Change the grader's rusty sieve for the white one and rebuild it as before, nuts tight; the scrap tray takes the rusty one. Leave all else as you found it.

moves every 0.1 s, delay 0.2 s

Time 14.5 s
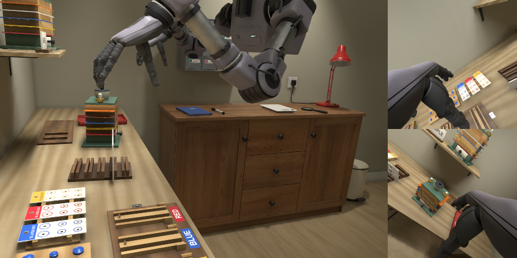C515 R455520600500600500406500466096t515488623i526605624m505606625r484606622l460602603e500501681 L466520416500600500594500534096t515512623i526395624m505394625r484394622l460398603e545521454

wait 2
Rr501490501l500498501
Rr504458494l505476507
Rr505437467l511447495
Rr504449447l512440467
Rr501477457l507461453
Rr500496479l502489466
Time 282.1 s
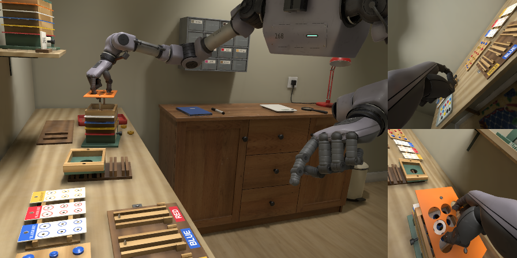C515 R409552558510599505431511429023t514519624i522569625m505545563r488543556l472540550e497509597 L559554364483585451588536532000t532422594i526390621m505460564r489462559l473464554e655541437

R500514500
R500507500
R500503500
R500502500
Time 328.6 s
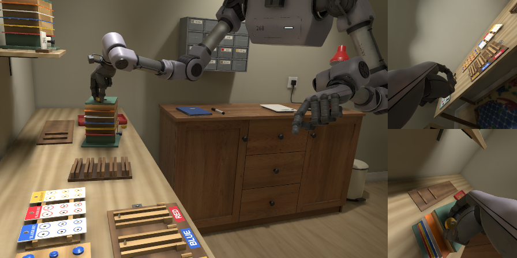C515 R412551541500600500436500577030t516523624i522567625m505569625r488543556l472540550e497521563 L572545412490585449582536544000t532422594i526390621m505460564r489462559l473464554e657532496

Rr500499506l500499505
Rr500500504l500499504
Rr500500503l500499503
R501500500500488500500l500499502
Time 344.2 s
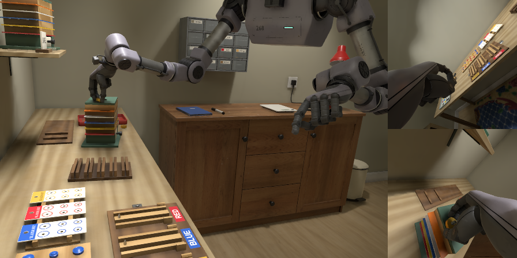C515 R412552541501600500415501552029t516525624i522568625m505570625r488541558l472539552e501527572 L572545412490585449582536544000t532422594i526390621m505460564r489462559l473464554e657532496

R501500500499445500500r500500505l500499504
R501499501499444500500l500499503
R501499501499445500500r500500502
R501499500499444499500l500500501
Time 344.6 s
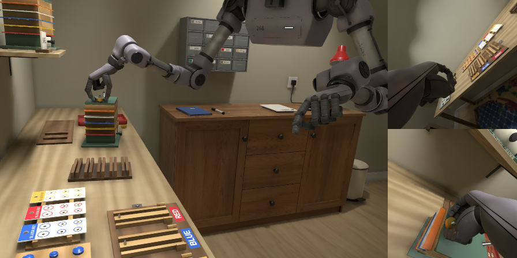C515 R413552541500600501404500472030t515525624i522569625m505570625r489540564l473538558e499530592 L572545412490586449582536544000t532422594i526390621m505460564r489462559l473464554e657532496

R501499501499445499500l500500501
R500498501498445499500
R500499502499445498500
R499498501499444498500t500504500i500498500m500497500
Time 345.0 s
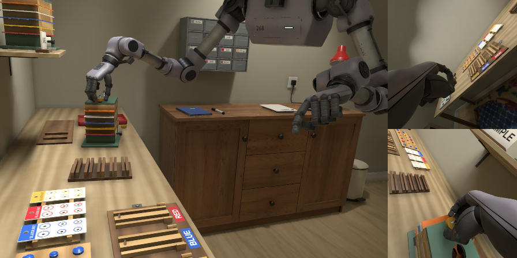C515 R413552541499600502465501406030t515524624i522569625m505570625r489540566l473537559e488522604 L572545412490585449582536544000t532422594i526390621m505460564r489462559l473464554e657532496

R499498501499445499500t500505500i500496500m500495500
R500498500499457499500t500505500
R501499500499480499500t500504500i500496500m500501500
Rt500504499i500499500m500498499
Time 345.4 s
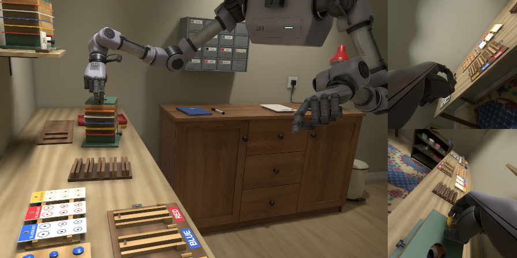C515 R413552542499600501534501406025t515527625i522567625m505567626r489540566l473537560e476509591 L572545412490585449582536544000t532422594i526390621m505460564r489462559l473464554e657532496

R500499500500501500500t500512497i500497499m500495498r500501498l500500498
R500500499501514500500t501518494i499493498m500490497r500500497
R500500499501534500500t501520493i499492497m500490496r500500497l500500497
R500500498500548500500t502520493i499492497m500489496r500500497
